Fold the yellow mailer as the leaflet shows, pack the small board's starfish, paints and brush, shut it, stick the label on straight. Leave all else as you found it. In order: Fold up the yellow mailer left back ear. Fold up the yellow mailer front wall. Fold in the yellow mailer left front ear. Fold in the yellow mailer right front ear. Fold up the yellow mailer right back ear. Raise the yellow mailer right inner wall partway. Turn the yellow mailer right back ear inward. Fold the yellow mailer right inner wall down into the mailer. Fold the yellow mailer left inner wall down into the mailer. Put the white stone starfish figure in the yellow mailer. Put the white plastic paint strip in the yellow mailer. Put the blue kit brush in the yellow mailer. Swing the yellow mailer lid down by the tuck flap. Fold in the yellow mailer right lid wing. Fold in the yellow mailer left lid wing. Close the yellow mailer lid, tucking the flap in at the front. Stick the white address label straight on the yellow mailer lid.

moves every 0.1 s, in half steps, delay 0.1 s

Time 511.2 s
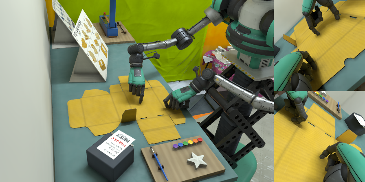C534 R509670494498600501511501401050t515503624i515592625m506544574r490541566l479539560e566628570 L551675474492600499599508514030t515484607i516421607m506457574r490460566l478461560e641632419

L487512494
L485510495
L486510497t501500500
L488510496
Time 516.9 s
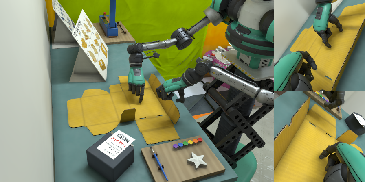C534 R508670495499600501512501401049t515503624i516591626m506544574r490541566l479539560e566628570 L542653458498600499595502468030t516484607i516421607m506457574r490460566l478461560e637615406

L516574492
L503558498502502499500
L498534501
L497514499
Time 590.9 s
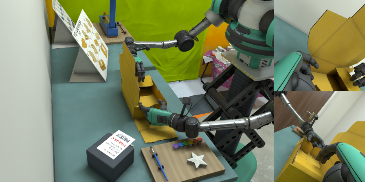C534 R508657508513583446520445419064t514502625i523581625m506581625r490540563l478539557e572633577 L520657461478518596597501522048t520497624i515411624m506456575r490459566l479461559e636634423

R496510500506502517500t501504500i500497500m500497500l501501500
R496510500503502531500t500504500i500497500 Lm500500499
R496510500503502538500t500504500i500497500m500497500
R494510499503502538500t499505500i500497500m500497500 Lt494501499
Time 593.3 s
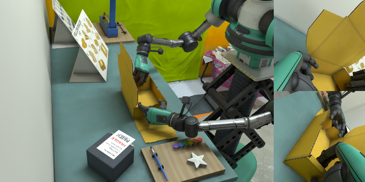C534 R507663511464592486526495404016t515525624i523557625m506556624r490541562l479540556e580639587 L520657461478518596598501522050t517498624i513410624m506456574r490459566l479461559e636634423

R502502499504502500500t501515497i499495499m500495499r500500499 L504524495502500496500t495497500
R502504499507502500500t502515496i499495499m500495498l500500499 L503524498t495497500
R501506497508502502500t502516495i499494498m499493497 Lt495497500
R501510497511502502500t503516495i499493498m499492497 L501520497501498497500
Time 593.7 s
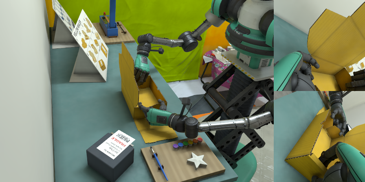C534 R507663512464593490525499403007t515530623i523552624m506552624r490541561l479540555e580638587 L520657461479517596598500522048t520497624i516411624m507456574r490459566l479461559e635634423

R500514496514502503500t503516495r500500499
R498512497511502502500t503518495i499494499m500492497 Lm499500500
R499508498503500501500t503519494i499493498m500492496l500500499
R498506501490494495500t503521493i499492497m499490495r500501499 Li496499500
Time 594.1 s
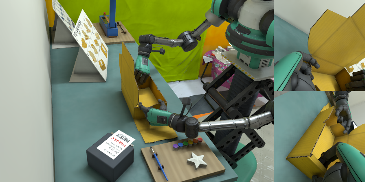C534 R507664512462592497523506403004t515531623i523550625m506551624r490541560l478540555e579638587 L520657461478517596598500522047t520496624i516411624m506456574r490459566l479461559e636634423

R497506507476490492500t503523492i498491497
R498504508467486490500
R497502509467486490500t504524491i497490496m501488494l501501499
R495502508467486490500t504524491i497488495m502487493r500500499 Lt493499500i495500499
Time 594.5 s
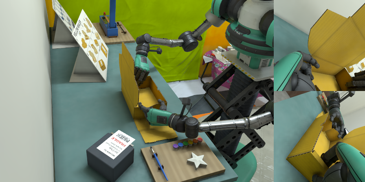C534 R507663512467592478531488406004t514533623i523551626m503551625r490542560l478540554e580638588 L520657461478517596598500522048t520496624i516410625m506456574r490459566l479461559e636634423

R495500508467486490500t504525490i497487494m501485491
R497500509465486489500
R495500510466486491500t504526490i496485493m500484490 Li495499499
R495500510466486491500
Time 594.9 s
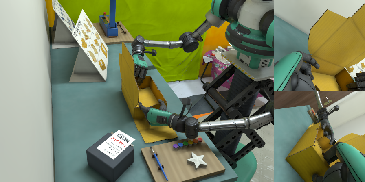C534 R507663513477586454538464415004t515533623i524552626m506552625r490542559l479541553e581639587 L520657461478517596598501522048t520497624i516411624m506456574r490459566l479461559e636634423

R495500510467486490500t504528488i497482492m499483489r499501499l500500499 L502520499t493498499i495499498m501500500
R497500507487494494500t506530487i501481492 Li495498498
R501502502511504502500t507532486i501478491
R503504498526510507500 Lt493500500
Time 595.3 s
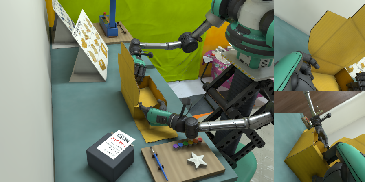C534 R506663513481581444540455420006t514531623i524554626m506551625r490542558l479541553e580639585 L520657461478517596598501522045t520495623i516413624m507456574r490459566l479461559e636634423

R505506497530512509500t505534485i496482492m499482488r500500499 Lt492500500i495496499m500500501
R502508496531512508500t506534484m499481487 Lt491500500i494495499
R501508494531512508500
R500508496520508506500t507535483i498482491m498480486l500501499 Lt492501499m499501500
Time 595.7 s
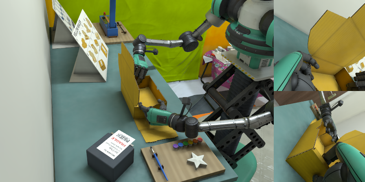C534 R507663513471590467534477409003t513533623i520550625m506551625r490542558l479541552e581639588 L520657461478517596598501522046t519495624i515412624m507456575r490459566l479461559e636634423

R500508500508504502500t507536482r500501499 Lt495502500
Rt507538481m498480486 Li495496499
hold
Lt492501499
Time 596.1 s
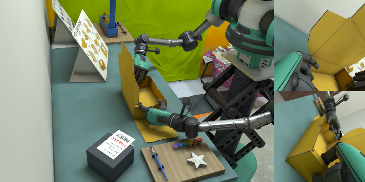C534 R507663513469591473532483407003t514532623i523549625m506550624r490543557l478542551e581638589 L520657461478517596598501522047t520496624i515411624m506457575r490459566l479461559e636634423

Rt507536483i496485492m498481487r500500499
R498510504t506529488i497489495m498484490l500500499 Lt491501499m500499500
R496514505t505522492i498492496m499487492 Lt495502500
R496518505505500492500t505518494i499493497m499489493 Lt494502500
R494524506506500484500t504516495i499494498m499490494 Lt494503500
R493530507509500477500t504513496i499495498 Lt494503500
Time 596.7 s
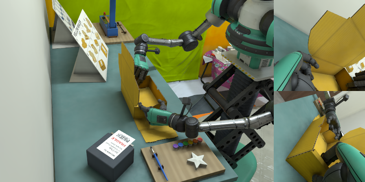C534 R507663513470592473532483407004t514532623i523551625m505551624r490543556l478542550e580638589 L520657461478517596598501522047t520496623i515411624m506456574r490459566l479461559e636634423

R493532507511502476500t505511497m501491495 Li495497499
R493534504511502476500t505509498m502490495
R493534504509500477500t505507499
R493536504509500477500t502509498i498492498m501493498 Lt492503499
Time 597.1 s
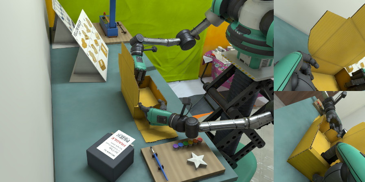C534 R507665513483596477529483406004t514533623i524552626m504552624r490543555l478542550e575635585 L520657461478517596598501522048t519496624i515410624m506456574r490459566l479461559e635634423

R493538504509502480500i498493498 Lm501501500
R493540504506502484500 Li496498499
Rt502510497 Lt494504500i496499499
R494542506m500495497
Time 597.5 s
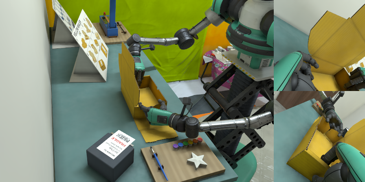C534 R507665513492598480529483406005t513531624i524551626m505551625r490543554l478542550e572633583 L520657461478517596598501522047t519495624i514410624m507456574r490459566l479461559e635634423

hold
Rt503510498 Lt493504499
R494542506505502490500 Li497499499m499500500
hold
Lt492504499
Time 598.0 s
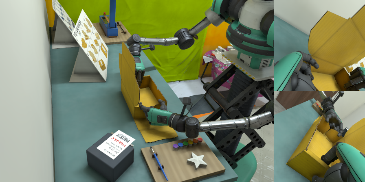C534 R507665513492598480528483406005t513530624i523550626m506551625r490543554l478542550e572633583 L520657461478517596598501522047t519496624i515411624m506457574r490459566l479461559e635634423

hold
R494540506
R495530503 Lt494505499
R497520499t502509498i499496498m500497498
R497518499t501503499i500499499m500499499r500500501 Li497497500
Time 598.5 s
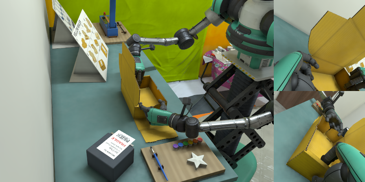C534 R507665513493598481528483405005t513530624i523550625m506550624r490543554l478542550e572633583 L520657461478517596598501522047t520497623i515411624m506457574r490459566l479461559e635634423

R497518499t500499500i500501500m500501500r500500501
Rt500499500i500502501r500499500 Lm500499501
Rt500499500i500503501m500502500r500500501 Lt493502500
Rt500498500i500506501m500503500r500500501 Lt494502500
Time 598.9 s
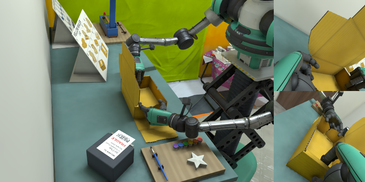C534 R507665512494598481527483405008t513527624i523550626m506551624r490543554l478542550e572633582 L520657461478517596598501522049t520497623i515411625m506457574r490459566l479461559e636634423

Rt501496500i500507501m500507501l500500501 Lt494501500i496497499
Rt502492500i500515501m500514501r500498504l501498503 Lt491501499m501500500
Rt502495500i501516500r500497509l501498505
Rt501499500i500508498r500496511l501497505 Lt492501499
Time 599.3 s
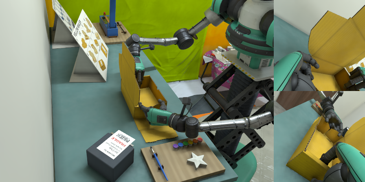C534 R507665513495598481527483405023t514522624i523559627m506562625r490542554l478541552e571632582 L520657461478517596598501522048t520496624i515411625m506456574r490459566l479461559e636634423

Rt500503500i501505498m500503500r500499513l501499505 Li496498498
Rt500504500r499500512
R498522497t500504500l500501503 Lt494502500
R500514496r499501510l500500502 L500522496t494501500i497497499
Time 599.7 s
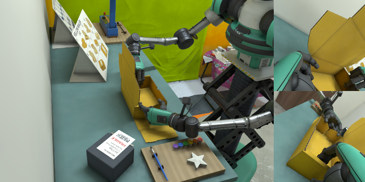C534 R507664513494598480527482405028t515524624i524566625m506567625r490539563l479539558e572632582 L520657461478517596598501522047t519496623i515411624m507456574r490459566l479461559e635634423

R500506496r500502510
R498496494r500503509 Lm499500500
R498486494r500503507 Lt491501499i496496499
R498488497r500503504
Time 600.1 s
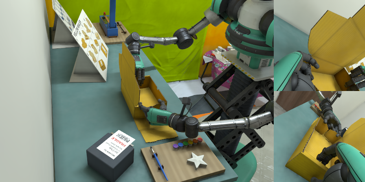C534 R507662513495598481527483405026t515526624i524567625m506567625r490541572l478539559e571632582 L520657461478517596598501522047t520496624i516412624m506456574r490459566l479461559e636634423

Rr500500496
R497504499r500499493 Lt494501500
Rr500497494
R498500497r500498496 L501518494t494499498i497500496
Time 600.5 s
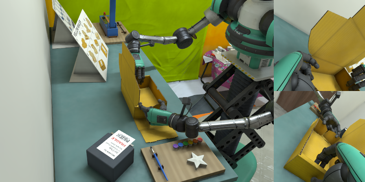C534 R507661513496598482527483405026t515526624i524567625m506567625r490541569l478539559e570632582 L520657461478517596598500522047t520496623i515411624m506456574r490459566l479461559e636634423

R499464498r500500498 L505494492494498499500t495495493i499507488
R501426497 L510466486487498499500t496490485i500509485
R508426495502510499500 L516462480478498502500t498483491i501510498m500500499r500500499l500500499
R518452491501522497500 L520474480468498506500t501477494i503519496m500500497r500500497l500500498
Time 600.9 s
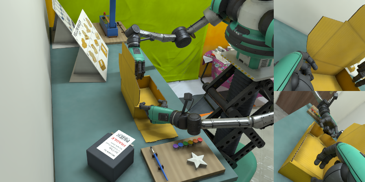C534 R507650512496598482526483405026t515526624i524567625m506567625r490540567l478539559e569630583 L521653459478524594597502523034t516487613i515420611m506456574r490459566l479461559e638632419

R520480494501530494500 L523486480464498507500t499501497i500500497m501500500r500501500l500500501
R514494496500534493500 L523490480464498507500t499503500i500499498r500500501l500500501
R511502495500536493500 L522492479462498508500t500509497i500494497m500500502
R512504492500538493500 L522496479461498506500t501505497i500496498e521438455
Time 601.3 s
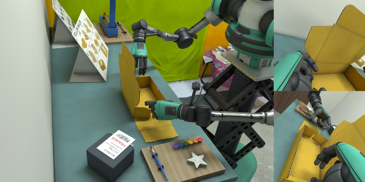C534 R511646511496599483504483401026t515526624i524567625m506567625r490540566l478539559e572632585 L526651454474546585597513523025t515481611i516425611m507456574r490460566l479461560e644623410

R515502493501538494500 L525494479461498506500i500496497
R515504493501536494500 L525494479463500505500t500502498
R515506493501536494500 L526494481464500507500
R516508492500536493500e527520494 L523494480462498508500
